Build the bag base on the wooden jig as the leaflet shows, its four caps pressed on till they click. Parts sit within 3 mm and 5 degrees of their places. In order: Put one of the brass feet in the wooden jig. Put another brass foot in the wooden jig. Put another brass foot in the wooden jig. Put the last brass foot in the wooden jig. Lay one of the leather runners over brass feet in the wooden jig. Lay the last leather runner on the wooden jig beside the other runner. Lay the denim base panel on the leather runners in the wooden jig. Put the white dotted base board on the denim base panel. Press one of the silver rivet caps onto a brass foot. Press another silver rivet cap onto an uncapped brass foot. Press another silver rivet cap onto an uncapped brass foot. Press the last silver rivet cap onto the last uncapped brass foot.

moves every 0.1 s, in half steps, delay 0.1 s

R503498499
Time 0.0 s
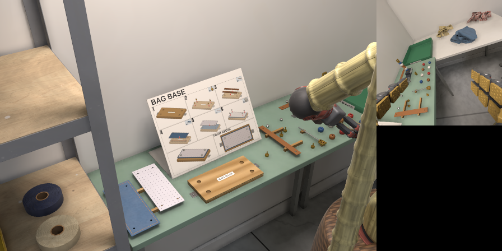C534 R613665504563550559549533419132e619561403

B501499503
B503495511
B506490523
B509486535
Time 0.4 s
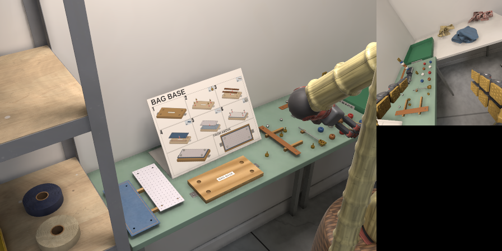C534 R611665506561550561551533421132e621561405

B512482546
B514477555
B516474563
B519472570
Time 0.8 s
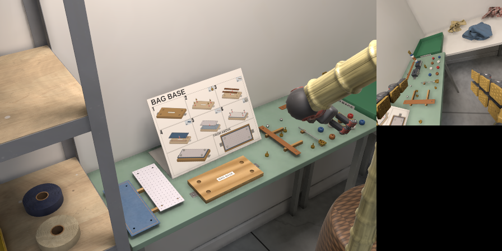C534 R602665511551550570563533430132e627561413

B521470576
B521468579
B522467580
B522467580
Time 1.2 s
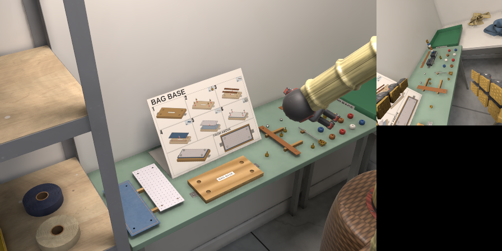C534 R588665517534550579577533446132e634561427

B521469578
B520470575
B519472569
B517475562
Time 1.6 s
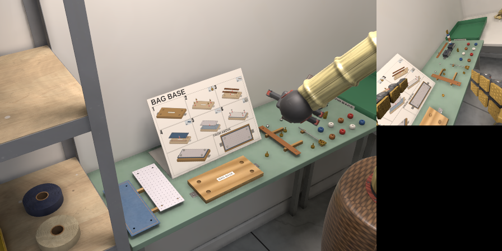C534 R573665519516550585587533464132e638561441

B514479553
R503496497 B511482543
B508487532
B505491521
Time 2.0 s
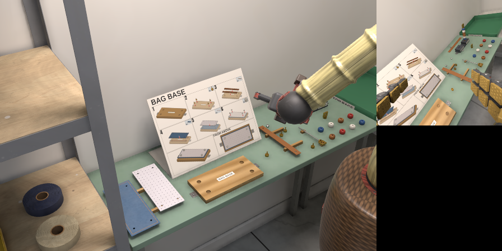C534 R564665519504551586591533476132e639561450

B502496510
hold
hold
hold
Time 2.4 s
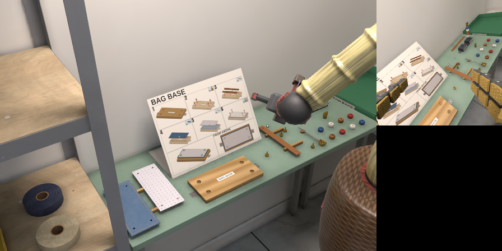C534 R563665518503550586592533478132e639561451

hold
hold
hold
hold
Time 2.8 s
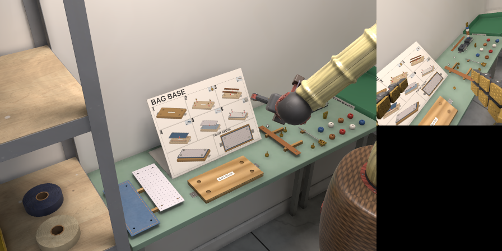C534 R563665518503550586592533477132e639561451

R505518515492494499487
R507542533483490500466
R509564549477484498500
R508574557472480496460
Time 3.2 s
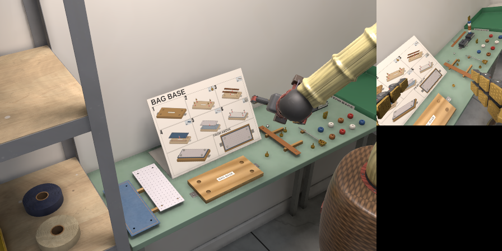C534 R564673524498559581593530480127e639561450

R508580559469478492460
R506580556469478490460
R509582555473476487460
R510582553474476484460
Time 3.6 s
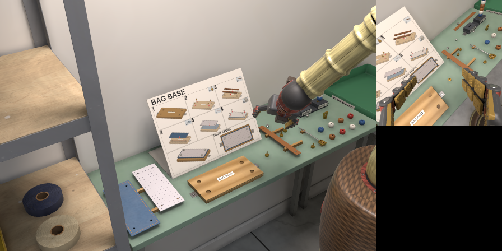C534 R565690536492575566598519490092e629561455

R510580551477476482460
R509580550479476483460
R509580544483478483460
R508580535487482484462
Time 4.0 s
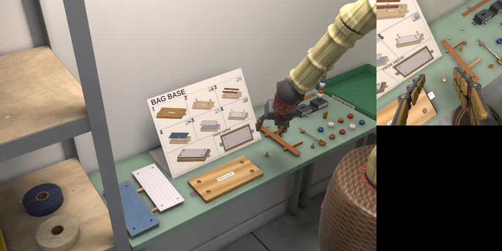C534 R566708547493585552600505504055e614563471

R507572522491488490500
R505562508
R504536500501498498500
hold
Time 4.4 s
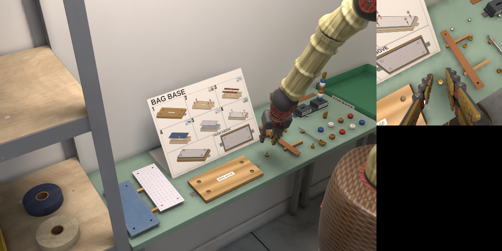C534 R567721550495588548600500509027e608571478

R500496500
hold
hold
hold
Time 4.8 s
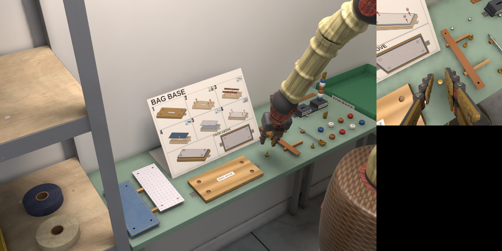C534 R566721550495587548600500510027e608571478

hold
R504496500
hold
R503496499
hold
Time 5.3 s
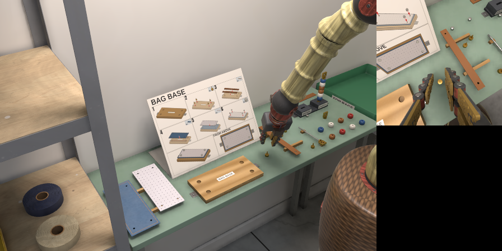C534 R567721550495587548600500510026e608571478

hold
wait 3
R503512499500500500488
R504526500
R505534498e485528516
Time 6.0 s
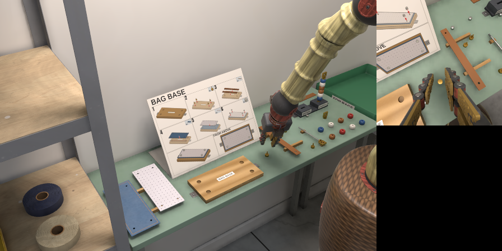C534 R567723550495588548600500510026e608572478

R503532499e481522521
R503532499e481518523
R503526499e484516520
R503514499
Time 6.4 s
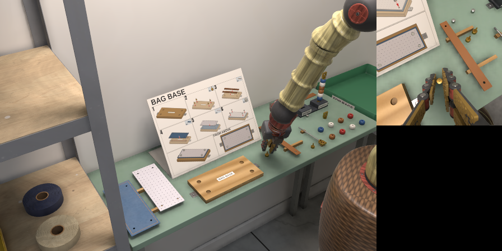C534 R567731550495588548600500510015e605577482

hold
hold
R503496499499500502486
hold
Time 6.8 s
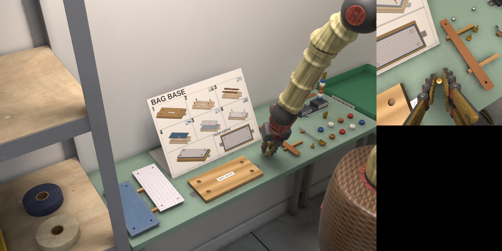C534 R567732550495587548600500510014e604578483

hold
hold
hold
hold
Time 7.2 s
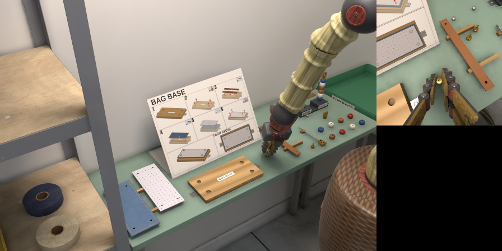C534 R567732550495588548600500510005e604578483

hold
hold
hold
hold
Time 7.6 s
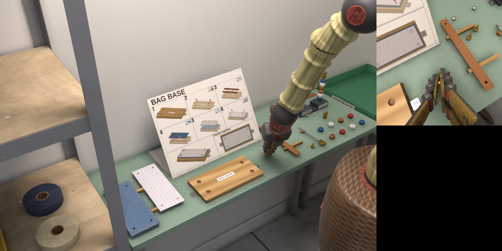C534 R567732550495588548600501510002e604578483

hold
hold
R499474497
R493452491500498500500
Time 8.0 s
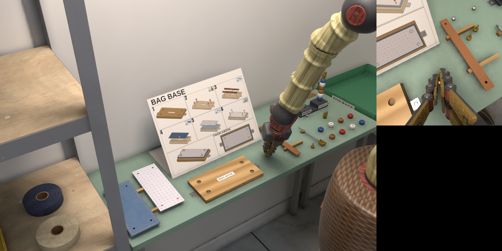C534 R567730550495588548600501510002e604577482

R471450474500492500500
R448464452500484500500
R431474439500480500500
R425480433500478500500
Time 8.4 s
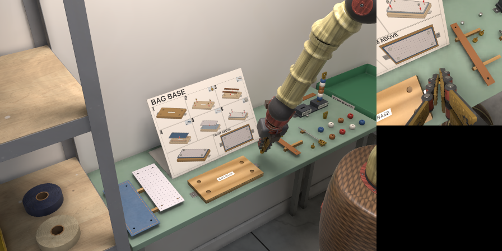C534 R559723543491587548598500517002e603571479

R423484432500478500500
R425486433499478502500
R425490433497478501500
R424492435497476501500
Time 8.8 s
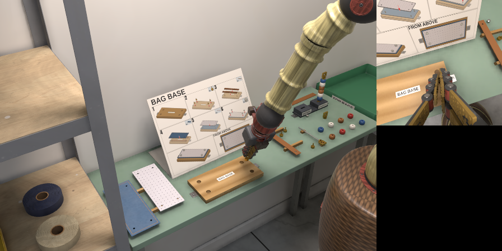C534 R541720527483587546594500534002e597568472

R424496435497476501500
R424498435499478502500
R425502433499478502500
R423502432499478502500
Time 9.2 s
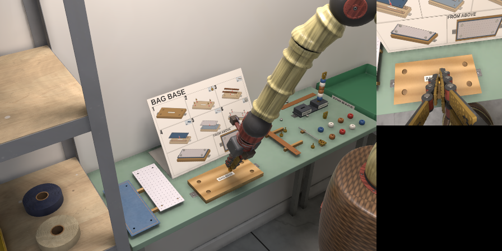C534 R524720513476587543587500549002e589568467

R427506433497478501500
R431508439497478501500
R452518458499484502500
R473526477499490502500
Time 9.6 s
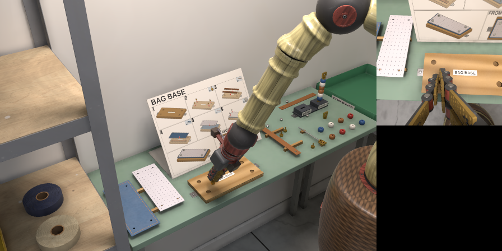C534 R510723500471587539580499561002e581571462

R493520491
hold
hold
R504496500
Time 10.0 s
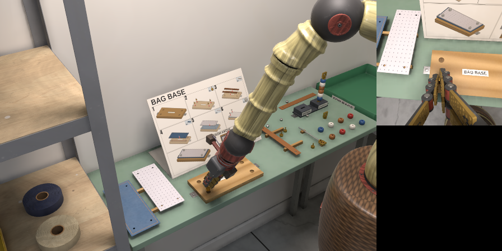C534 R508725499470587538578500562002e581574462

hold
hold
hold
hold
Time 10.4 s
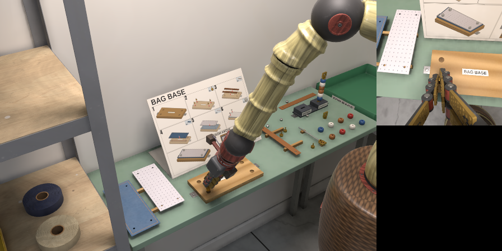C534 R508725499470587538578500562002e580574462

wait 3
R502500501
R502504501
R504508501
R504508501
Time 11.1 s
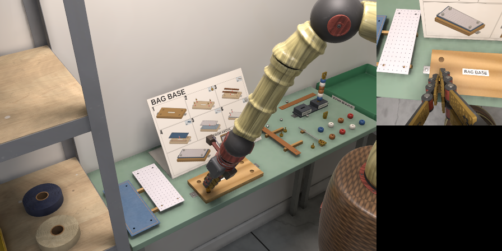C534 R508726499470587538578500562002e580575462

R504508501
R502506501
R504510501
R502510501
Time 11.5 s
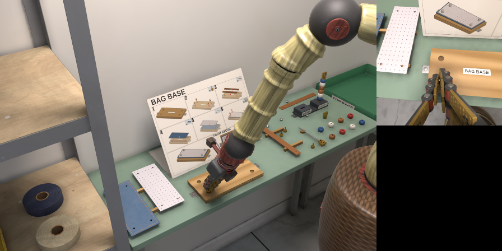C534 R508729499470587538578500562002e580577462

hold
hold
hold
R504508501
hold
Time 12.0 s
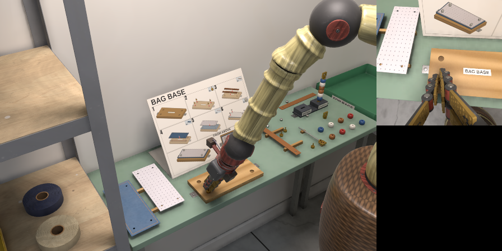C534 R508729499469587538578500562002e579577463

hold
R504504501
R502502501
R502498501
R504496501
R504494500
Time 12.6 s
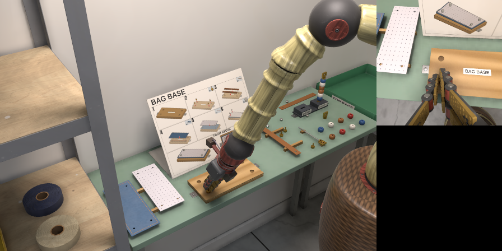C534 R508729499470588538578500562002e579577463

hold
hold
R502496501
R502498501
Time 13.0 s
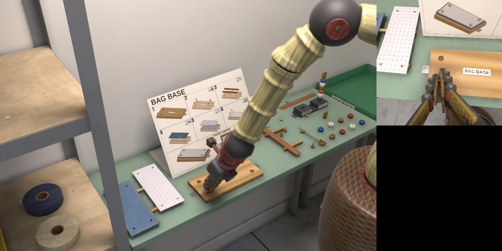C534 R508728499470587538578500562002e580577462

R502500501
R504502501
R504504501
hold
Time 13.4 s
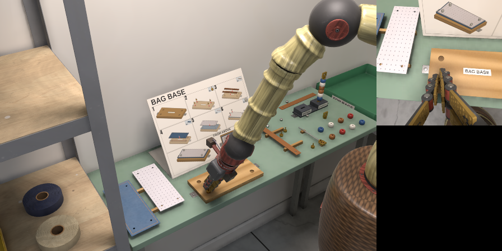C534 R508729499469587538578500562002e580577463

hold
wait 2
R504504500
R503504499
R502502501
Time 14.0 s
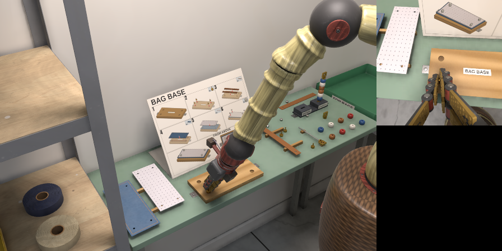C534 R508729499470587538578500562002e579577462

R503502503
hold
R504504501
R506504502
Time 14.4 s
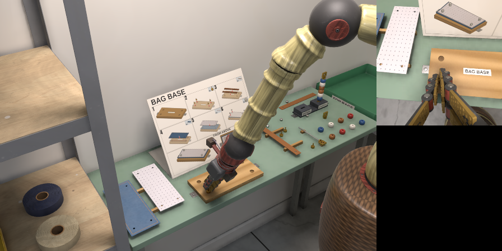C534 R508729499469587538578500562002e579577463

R507502503
hold
R507504498
hold
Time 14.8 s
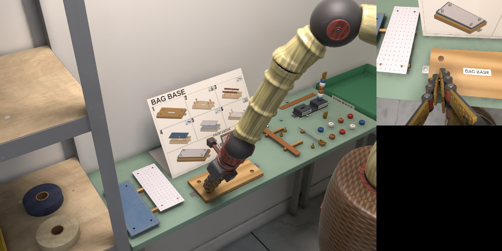C534 R508729499469587538578501562002e580577463

hold
R506504496
R504504495
R501504496
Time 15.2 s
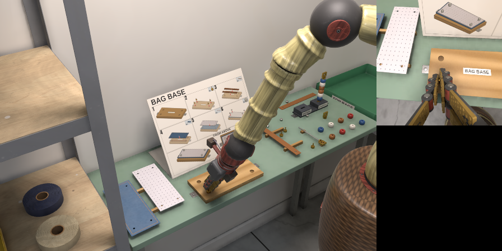C534 R508729499469587538579500562002e580577462

hold
R500504500
hold
R499504502
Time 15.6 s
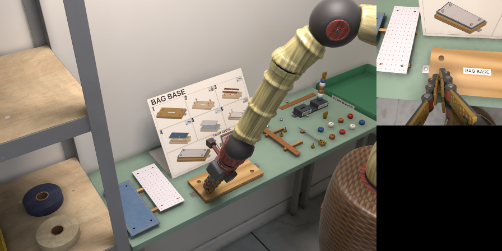C534 R508729499470587538578500562002e579577462

R499504504
R498502506
R499502508
R502502507
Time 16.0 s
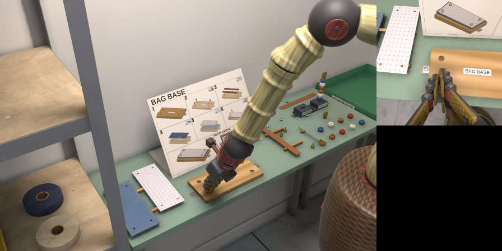C534 R508729499470588538578500562002e578577463

R502502507
R503502508
R505502510
R507502509
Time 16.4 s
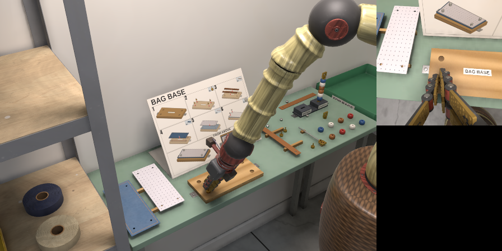C534 R508729499470588537578501562002e579577463

hold
R507502503
R508504501
hold
